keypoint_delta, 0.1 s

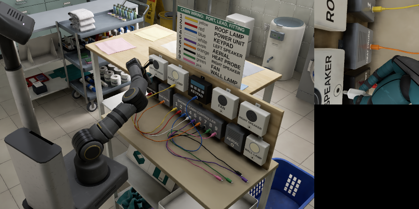R -44 846 1535, 21 27 94, 27 91 -32, 1, tips 13 30 104, 14 50 105, 6 38 53. Base. Camera 1054, 0 56 83, 100 1 0

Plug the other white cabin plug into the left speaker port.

R501501501504503499501495502t502505499i500493499m500500500 B500500500
